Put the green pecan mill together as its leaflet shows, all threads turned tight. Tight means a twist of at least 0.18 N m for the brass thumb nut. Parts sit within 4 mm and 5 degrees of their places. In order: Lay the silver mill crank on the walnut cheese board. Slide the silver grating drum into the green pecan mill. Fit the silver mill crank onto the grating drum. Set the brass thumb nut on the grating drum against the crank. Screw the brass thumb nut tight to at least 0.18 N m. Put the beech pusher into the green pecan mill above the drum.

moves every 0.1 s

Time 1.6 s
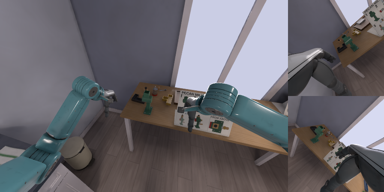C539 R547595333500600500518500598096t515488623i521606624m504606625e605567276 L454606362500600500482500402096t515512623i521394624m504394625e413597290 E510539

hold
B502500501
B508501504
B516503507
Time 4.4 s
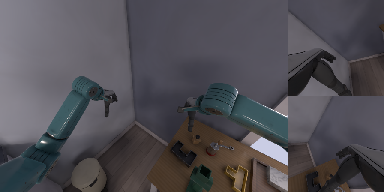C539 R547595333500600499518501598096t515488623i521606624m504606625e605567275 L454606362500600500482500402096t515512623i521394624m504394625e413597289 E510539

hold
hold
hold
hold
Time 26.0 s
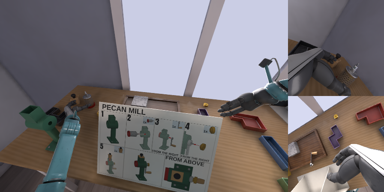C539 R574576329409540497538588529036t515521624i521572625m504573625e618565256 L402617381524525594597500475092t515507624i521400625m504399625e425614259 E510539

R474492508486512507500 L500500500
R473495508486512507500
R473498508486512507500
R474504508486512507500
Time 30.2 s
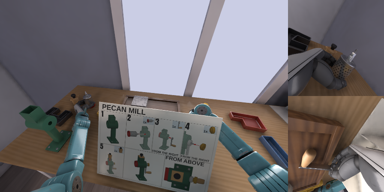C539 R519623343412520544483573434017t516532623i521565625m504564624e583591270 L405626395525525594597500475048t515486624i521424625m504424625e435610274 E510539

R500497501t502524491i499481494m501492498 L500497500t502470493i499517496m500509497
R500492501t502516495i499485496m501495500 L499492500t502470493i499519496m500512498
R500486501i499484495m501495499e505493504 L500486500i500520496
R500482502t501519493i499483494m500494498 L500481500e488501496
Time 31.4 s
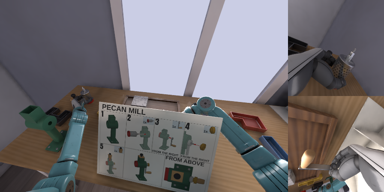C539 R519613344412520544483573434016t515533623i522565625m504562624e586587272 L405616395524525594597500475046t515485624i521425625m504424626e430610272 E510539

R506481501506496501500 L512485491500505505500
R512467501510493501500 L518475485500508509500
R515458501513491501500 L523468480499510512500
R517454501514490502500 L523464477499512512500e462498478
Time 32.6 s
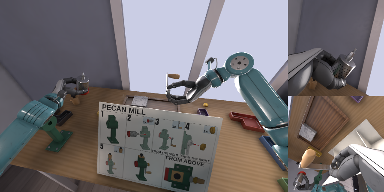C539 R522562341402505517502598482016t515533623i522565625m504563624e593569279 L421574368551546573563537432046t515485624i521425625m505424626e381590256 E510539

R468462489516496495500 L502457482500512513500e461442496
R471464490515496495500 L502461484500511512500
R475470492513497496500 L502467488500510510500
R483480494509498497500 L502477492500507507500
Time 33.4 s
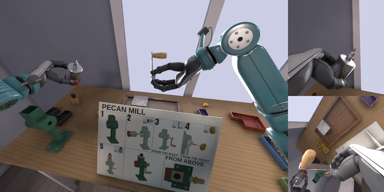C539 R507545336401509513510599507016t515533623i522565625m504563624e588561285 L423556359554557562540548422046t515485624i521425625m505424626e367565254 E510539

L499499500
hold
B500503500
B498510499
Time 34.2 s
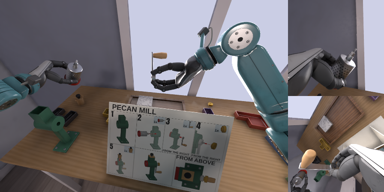C539 R507545336401509513510599507016t515533623i522565625m504563624e588561285 L423556360553557562540548422046t516485624i521425625m504425625e366565254 E510539

B490554492
R499499500 B489559492
Rt502523491i498480492 Lt502474495 B489562492
B489563492
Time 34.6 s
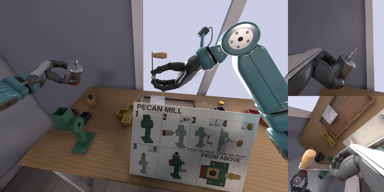C539 R507545336401509513510599507016t515533623i521565625m504563624e588561285 L423556360554557562540548422046t516485624i521425625m504425625e367565254 E510539

B488563492
B489561491
B490558492
B490554493
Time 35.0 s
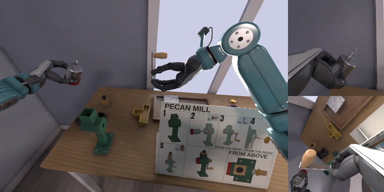C539 R507545336401509513510599507016t515533623i520565625m504562624e588561285 L423556360554557562540548422046t516485624i521425625m504425625e367565254 E510539

L501500500 B491547494
B493539494
Lt501473494 B494530495
B496521497
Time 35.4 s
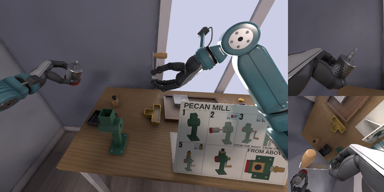C539 R507545336401509513510599507016t515533623i520565625m504562624e588560285 L423556360554557562540548422046t516485624i521425625m504425625e367565254 E510539

B498511499
hold
hold
hold
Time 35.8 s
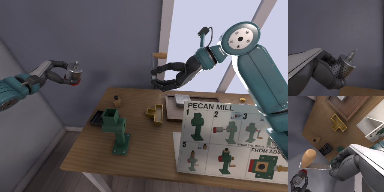C539 R507545336401509513510599507016t515533623i520565625m504562624e588560285 L423556360554557562540548422046t515485624i521425625m504424625e367565254 E510539

hold
hold
Rt501523491m501495498
hold
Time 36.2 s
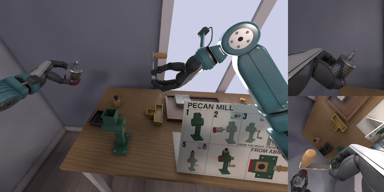C539 R507545336401509513510599507016t515533623i520565625m504562624e588560285 L423556360554557562540548422046t515485624i521425625m504424625e367565254 E510539

hold
R494511494505501499500 L500503503502496503500
R488525489509502498500 L501506506504492506500
R484536486512503498500 L501508509506489508500
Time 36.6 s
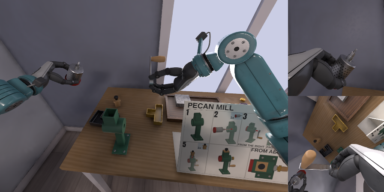C539 R505550334402510515512598513016t515533623i520565625m504563624e589565283 L423557361547557567542552426046t515485624i521425625m504424625e368567256 E510539

R482542484514503498500 L500509510507487510500
R482546484514503499500 L500511511508487511500
R484548485512502499500 L500512510508487511500
R487549487510501500500 L499514509507487512500
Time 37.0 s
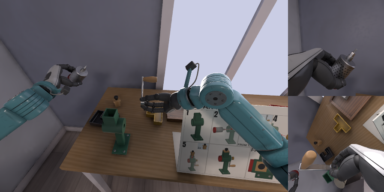C539 R498570328403509522515594531016t514533623i520565625m504563624e590580275 L422562366525555580546566441046t515485624i521425625m504424625e374577262 E510539

R488549488509501500500 L498515507506486512500
R489548489507501500500 L496518505506487513500
R488544490506500500500e498524478 L494521502506488514500
R488534493504500500500e496517485 L491527496505489514500e511518492
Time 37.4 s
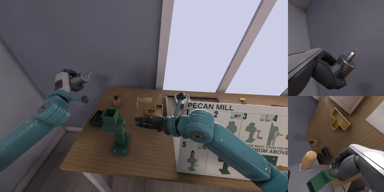C539 R492590324403506523515590541016t514533623i520565625m504563624e590592264 L419569369499549587542579456046t515485624i521425625m504424625e382588264 E510539

R489522496502500500500 L491531490504490514500e506514485
R493510498501500500500 L492533480504493515500e501510476
R497503499 L495534471504496516500e497506469
L501532464504499515500e493502466
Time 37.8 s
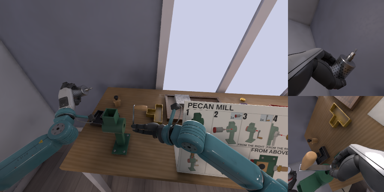C539 R489596323403505523515589544016t514533623i520565625m504563624e588595262 L415583361479541589527590465046t515485624i521425625m504424625e383593254 E510539

L507529459505502513500e493499467
L516523456506504512500e495498469
L523517455507506511500e498499473
L529512457508506509500e502503478
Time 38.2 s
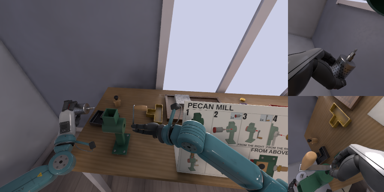C539 R489596323403505523515589543016t514533623i520565625m504563624e588595262 L421593343477529593508596472046t515485624i521425625m504424625e381592241 E510539

L532509461508505507500
L534505469507504505500
L534503477505504504500
L530501488
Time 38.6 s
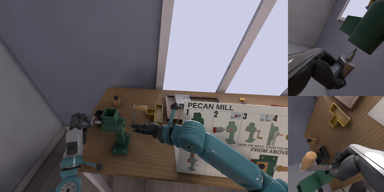C539 R489596323403505523515589543016t514533623i520565625m504563624e588595262 L435596329482518597499598481046t515485624i521425625m504424625e385597235 E510539

L523500496
L513499499501500500500
hold
hold
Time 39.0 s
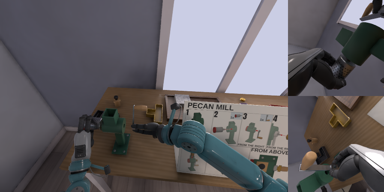C539 R489596323403505523515589543016t514533623i520565625m504563624e588595262 L441596327482516597498599483046t515485624i521425625m504424625e390601235 E510539

hold
L502500500
L504501500500500499500t503474495i500516497
L507501500
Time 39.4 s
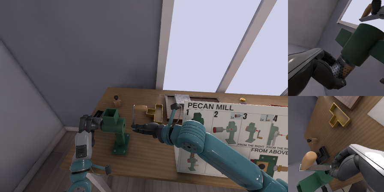C539 R489596323403505523515589543016t514533623i520565625m504563624e588595262 L442596327482517597499599483046t515485624i521425625m504424625e391601235 E510539

L509501500
L510500499
L512499499
L514500499
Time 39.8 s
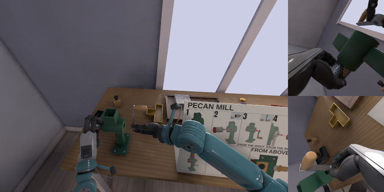C539 R489596323403505523515589543016t514533623i520565625m504563624e588595262 L447596327482517597499599483046t516486624i521425625m504425625e394604235 E510539

L514500499
L513500499
L511500499
L507500499
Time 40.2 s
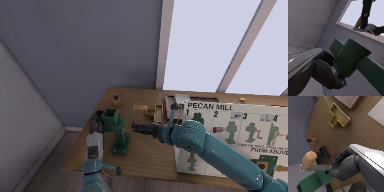C539 R489596323403505523515589543016t514533623i520565625m504563624e588595262 L452596327482517597499599483046t516485624i521425625m504425625e399607235 E510539

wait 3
Lt501487498i500507499m500504499
Lt499500500i500501500m500501500
Lt500501500i500499500m500499500
Lt500501500i500498500m500498500
Rt503522492m500494498 Lt500501500i500498500m500497500
Lt500502500i500497500m500497500
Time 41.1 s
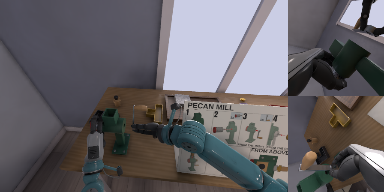C539 R489596323403505523515589543016t514533623i520565625m504563624e588595262 L452596326482517597499599483051t515488625i522423626m504422625e399607235 E510539

Lt500507500i500491500m500492500
Lt500507500i500490500m500491500
Lt500504500
hold
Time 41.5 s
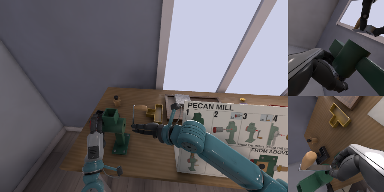C539 R489596323403505523515589543016t514532624i520564625m503562624e588595262 L452596326482517597499599483066t515495625i522414626m504414625e399607235 E510539

L500499496
L501498489
L499499480500500498500
L492500472500499494500
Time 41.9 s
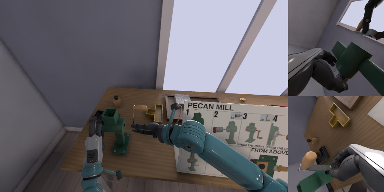C539 R489596323403505523515589543016t514532624i520564625m503562624e588595262 L452596322482517597500599483067t515494625i522413626m504413625e398606232 E510539

L484502470500498490500
L476505473500497487500
L472509485498496486500
L471512503495497485500
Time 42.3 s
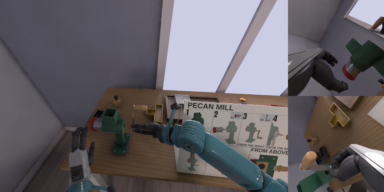C539 R489596323403505523515589543016t514532624i520564625m503562624e588595262 L443598312482522596518597481067t515494625i522413626m504413625e393601224 E510539

L473513521492498485500e488493509
L476514536489500485500
L477515544487501486500
L478515546486501486500
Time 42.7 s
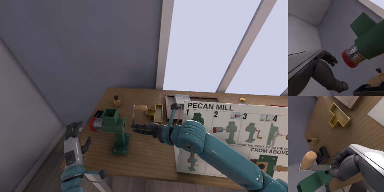C539 R489596323403505523515589543016t514532624i520564625m503562624e588595262 L433605325488539591538587468067t515494625i522413626m504413625e389599230 E510539

L479513542486501486500
L483510535486502485500
L487505526487502485500
L491501517487503486500e485486515
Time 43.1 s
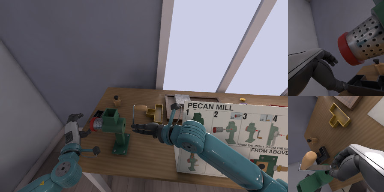C539 R489596323403505523515589543016t514532624i520564625m503562624e588595262 L426610340501557582554569451067t515494625i522413626m504413625e385597238 E510539

L493498510487503486500e482482513
L495497507487503485500
L496497506487503485500
L495497506488503486500
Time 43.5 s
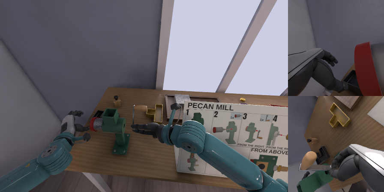C539 R489596323403505523515589543016t514532624i520564625m503562624e588595262 L424610343518570569563545437067t515494625i522413626m504413625e378589243 E510539

L495497506488504486500
L496497505487504485500e482472511
L496497505487503485500e483471511
L495498505487503486500e486471510
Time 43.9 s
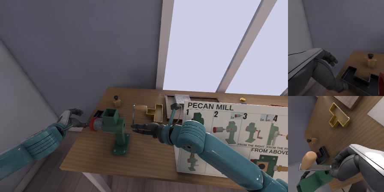C539 R489596323403505523515589543016t514532624i520564625m503562624e588595262 L423608345537575554567519428067t515494625i522413626m504413625e371578247 E510539

L495498506487503486500e487471509
L495498506487503485500e489471509
L496498506488503485500e490471509
Rt504523491i501480492m500496498 L496499505488503485500
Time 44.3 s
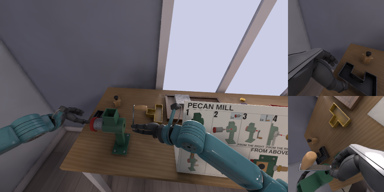C539 R489596323403505523515589543016t514532624i520564625m503562624e588595262 L422608347556574538564490424067t515494625i522413626m504413625e367566251 E510539

L497499503489504485500
L500497499492505485500
Ri498482493m501497499 L504496495495507485500
L507495491499509484500
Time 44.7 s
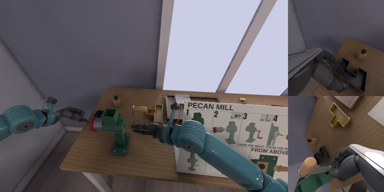C539 R489596323403505523515589543015t513533623i524564625m503562624e588595262 L422606346573564524553468422067t515494625i522413626m504413625e365558252 E510539

L509495488501509484500
L509495486503509484500
L510494486504510483500
Rt506522492m500496499 L511495487504510483500
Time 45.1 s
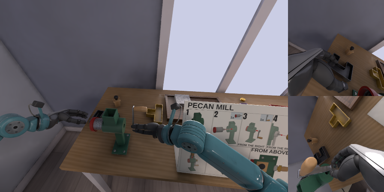C539 R489596323403505523515589543015t513533623i524564625m504562624e588595262 L427603340589543514533460415067t515494625i522413626m504413625e365563245 E510539

L509496490503508487500
L505497494
L502499498500501498500
Rt506523491
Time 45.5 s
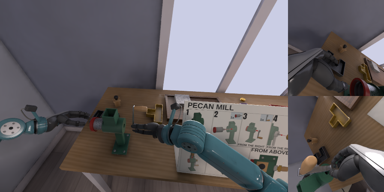C539 R489596323403505523515589543015t514533623i524564625m503562624e588595262 L429601337594532509522459412067t515494625i522413626m504413625e367569242 E510539

hold
L502499498500502498500t500495500i500505500m500506500
L504498495501504494500t500489500i500511500m500511500
L507497492502506490500t500488500i500511500m500512500
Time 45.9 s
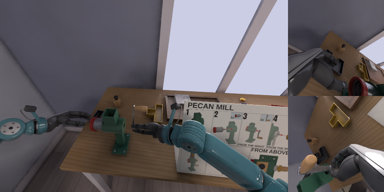C539 R489596323403505523515589543015t514533623i524564625m503562624e588595262 L430601336596528507518458411058t515490625i522417626m504418625e368572241 E510539

L509497489503508487500t500491500i500505500m500505500
L511496488503508486500t500497500i500504500m500504500
Rt507523492i497481493 L511495489503508487500t500502500i500501500m499500500
L512496490503507489500t500497499i499505499m500503500
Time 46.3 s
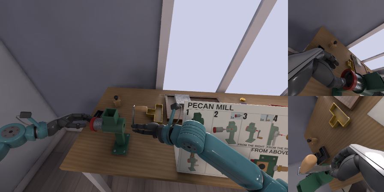C539 R489596323403505523515589543015t515533623i523564625m503561624e588595262 L435598331599509496500460408044t516483625i522424626m504425625e374584239 E510539

L513497493502505491500t500498500i500501500m500501500
L515497495501503494500t500496500i500503500
L517498496t500499500i500499500
Rt503523491i497479492m500498499 L519499497500501499500
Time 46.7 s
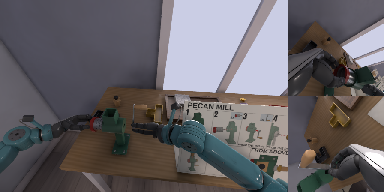C539 R489596323403505523515589543015t518533624i523565625m503561624e588595262 L441597328600500491492463408039t516480624i521427625m504426625e378588238 E510539

L521499498
L520499499
L517499499
L511500499e498497503
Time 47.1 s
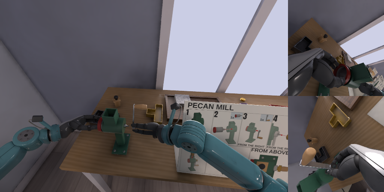C539 R489596323403505523515589543015t518533624i520565625m503560624e588595262 L449597327600500490491463408040t516480624i521426625m504426625e378589240 E510539

Rt501523491m501499500 L505500499
hold
L503500499
hold
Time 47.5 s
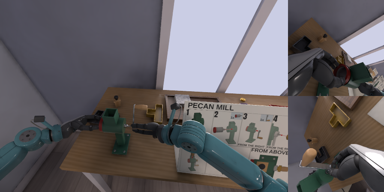C539 R489596323403505523515589543015t517533624i520565625m503561624e588595262 L450597328600500491492463408040t515481624i521426625m504426625e378588240 E510539

Lt499507500i500493501m500492501
Lt499514500i500485501m500485501
Lt500515500i500480500m500481500
Lt500509500i500489499m500480500
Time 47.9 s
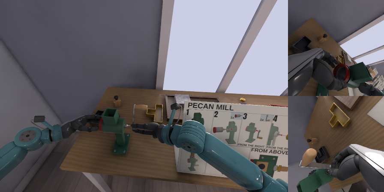C539 R489596323403505523515589543015t517533624i520565625m503561624e588595262 L450597327600500491491463408063t515492624i521413626m504415626e377588240 E510539

Li500498500m500493500
Rt501522491 Li500503500m500502500
L501500500m500506500
L504500500
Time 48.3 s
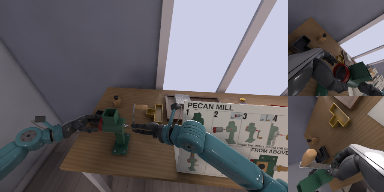C539 R489596323403505523515589543015t516533624i520565625m503561624e588595262 L451597327600500490491463408070t515495624i521411625m504410625e378588240 E510539

L506499500m500502500
L505499500
L504500499
hold
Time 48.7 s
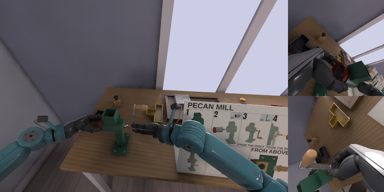C539 R489596323403505523515589543015t516533624i520565625m503561625e588595262 L453596327600500490491463408069t515495624i521412625m504411625e378588241 E510539

Rt501522491
hold
hold
Lt500494500i500506500m500506500
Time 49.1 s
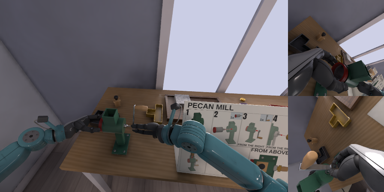C539 R489596323403505523515589543015t514533624i520565625m503562625e588595262 L453596327600500490491463408069t515495624i521412625m504411625e377588241 E510539

Lt500489500i500511500m500511500
Lt500496500i500502500m500501500
Lt501487499i500508499m500504499
Lt502476496i500514498m500506498
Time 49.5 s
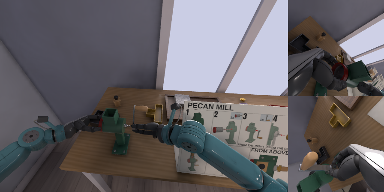C539 R489596323403505523515589543015t514533624i520565625m503562625e588595262 L453597327600500490491463408057t515489624i521418625m504417625e377588241 E510539

Lt502469494i500520497m500510498
R498500501 L500500501497500501500
R495500502500498499500 L500500501492500501500t502469493i499522496m500512498
R492500502500497498500 L500500500488500501500t502471494i499520497
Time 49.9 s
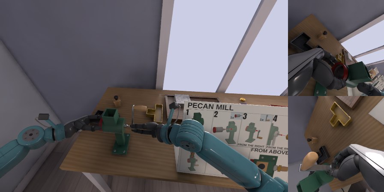C539 R488596323403506522515589543015t514533623i520565625m503562625e587595263 L453596327600500490491456411052t515486624i522420625m504419625e376586242 E510539

R490500502500497499500 L500500500486500501500t502473494i499519497m500510499
R489500501 L499500500488500501500t502474495i499517498m501509499
R490500501 Lt502476496i498515498m501508499
R491500501 L500500500t502478496
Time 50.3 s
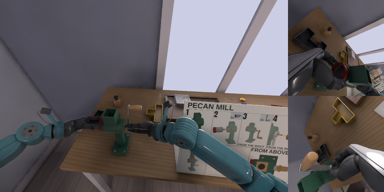C539 R483596324402507519515589544015t514533623i520565625m503562625e583595265 L453596327600500490492444417053t515487624i521419625m504419625e372579246 E510539

R494500501 Lt502480497i499514498m500507499
R497500500m501496498 Lt502481497i499513498
hold
R499500500
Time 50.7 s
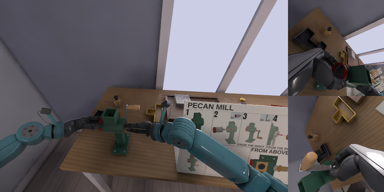C539 R482596324402507520515589544015t514533623i520565625m503562624e582595266 L453596327600500490492444417053t515487624i521419625m504419625e372579246 E510539

hold
hold
R498499500497500500500 L501500500t501480497i499514498m501507499
R496499501493500500500
